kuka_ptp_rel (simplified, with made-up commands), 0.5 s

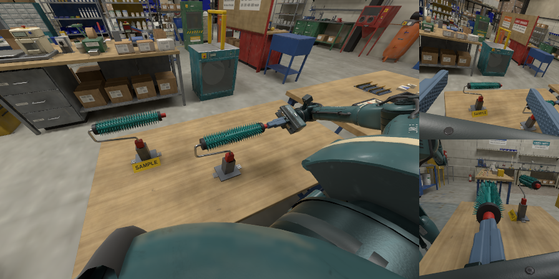R joints 76 84 -110 64 5 103 -139, 360 -452 223, 14 99 -3, 95 -12 30, 0. L joints 11 65 87 132 -58 92 22, 206 340 563, 85 -52 -7, -51 -86 4, 110. Torso joints 403. Base. Head -29 44. Camera 101 -40 555, 63 -35 -69, -49 -87 0

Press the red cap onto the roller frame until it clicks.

R: PTP_REL {A1 0.19, A2 1.09, A3 0.61, A4 4.28, A5 -0.61, A6 -3.30, A7 0.32}
R: GRIP(1.3)
L: PTP_REL {A1 -0.01, A2 -0.07, A3 -0.02, A4 -0.04, A5 -0.02, A6 0.03, A7 -0.08}
